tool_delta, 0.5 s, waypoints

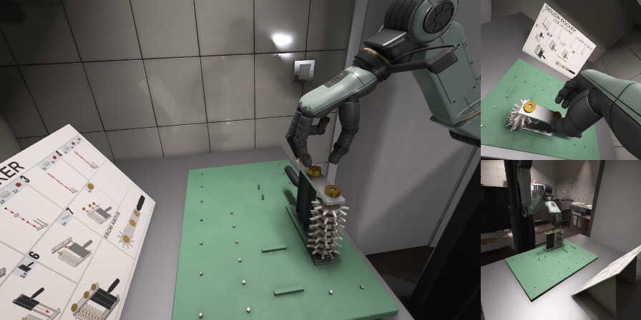R 150 203 397, 0 100 0, -100 0 7, 33, tips 19 30 148, 31 82 150, 9 82 149, -13 48 79. Base. Camera 422, -2 46 89, 100 4 0

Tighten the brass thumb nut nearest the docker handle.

R441513512500499459499t500500500i500500500m500500500r500500500 B500500500
